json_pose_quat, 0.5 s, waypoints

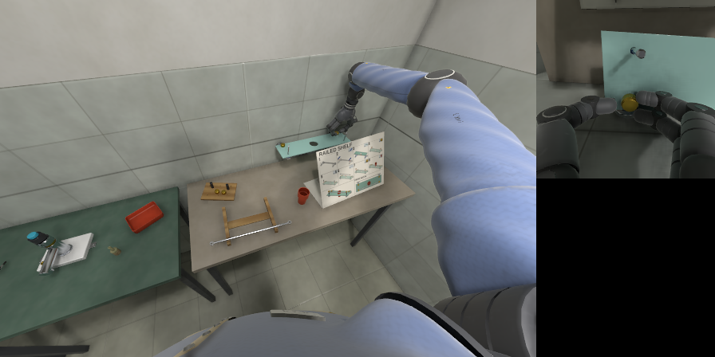R 1030 -570 161, 13 3 -99, -20 98 0, 26, tips 0 -25 158, 15 24 160, -15 23 159. Base. Camera 137 -18 790, 67 -9 -74, -13 -99 0
{"arm": {"position": [1.030, -0.570, 0.161], "rotation": [0.066, -0.100, 0.993, 0.009], "gripper": 0.026, "thumb": [0.000, -0.025, 0.158], "index": [0.015, 0.024, 0.160], "middle": [-0.015, 0.023, 0.159]}, "base": [0.000, 0.000, 0.000]}

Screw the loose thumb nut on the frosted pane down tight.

{"arm": {"position": [1.026, -0.563, 0.162], "rotation": [0.067, -0.099, 0.993, 0.008], "thumb": [0.000, -0.024, 0.158], "index": [0.015, 0.023, 0.160], "middle": [-0.015, 0.023, 0.160]}, "base": [0.000, 0.000, 0.001]}
